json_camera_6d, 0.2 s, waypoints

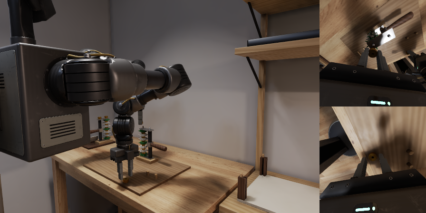R -142 284 852, 2 99 11, 74 -9 66, 36. L -103 82 1096, 2 99 11, 4 11 -99, 24. Base. Camera 418, -2 -99 -11
{"right": {"position": [-0.142, 0.284, 0.852], "rotation": [-0.667, -0.073, 0.741, 0.745, -0.087, 0.662], "gripper": 0.036}, "left": {"position": [-0.103, 0.082, 1.096], "rotation": [0.999, -0.020, 0.039, 0.041, 0.106, -0.994], "gripper": 0.024}, "base": [0.000, 0.000, 0.000]}

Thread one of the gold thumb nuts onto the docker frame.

{"right": {"position": [-0.142, 0.284, 0.852], "rotation": [-0.667, -0.072, 0.741, 0.744, -0.087, 0.662], "gripper": 0.036}, "left": {"position": [-0.100, 0.084, 1.097], "rotation": [0.999, -0.022, 0.037, 0.039, 0.105, -0.994], "gripper": 0.016}, "base": [0.000, 0.000, 0.000]}
